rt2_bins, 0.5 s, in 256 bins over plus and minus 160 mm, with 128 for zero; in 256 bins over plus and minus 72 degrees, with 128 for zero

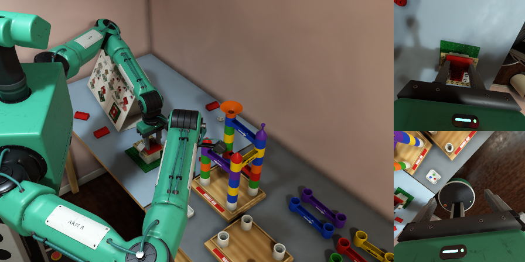R 483 -132 368, 0 0 -100, 0 -100 0, 110. L 382 318 105, -1 1 -100, -83 -56 0, 42. Base. Camera 436 -921 1234, 7 75 -65, 100 -8 2

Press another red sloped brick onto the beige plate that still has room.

0 128 129 128 128 128 128 0 118 138 160 128 128 136 157 128 128 128
